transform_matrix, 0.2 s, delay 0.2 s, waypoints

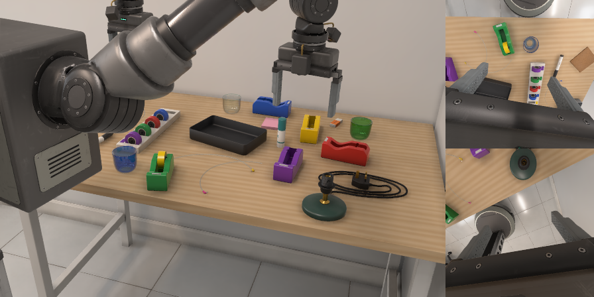R 438 -458 307, 0 0 -100, 0 -100 0, 110. L 458 13 325, 0 0 -100, 0 100 0, 110. Base. Camera -425 -772 659, 77 45 -45, 51 -86 1
right matrix: 1.000 0.000 0.000 0.438 0.000 -1.000 0.001 -0.458 0.000 -0.001 -1.000 0.307; gripper: 0.110
left matrix: -1.000 0.000 -0.001 0.458 0.000 1.000 0.001 0.013 0.001 0.001 -1.000 0.325; gripper: 0.110
base: 0.000 0.000 0.000

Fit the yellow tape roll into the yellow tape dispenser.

right matrix: 1.000 0.000 0.000 0.437 0.000 -1.000 0.000 -0.457 0.000 0.000 -1.000 0.307
left matrix: -1.000 -0.001 0.000 0.458 -0.001 1.000 0.000 0.014 0.000 0.000 -1.000 0.325
base: 0.029 -0.002 -0.127
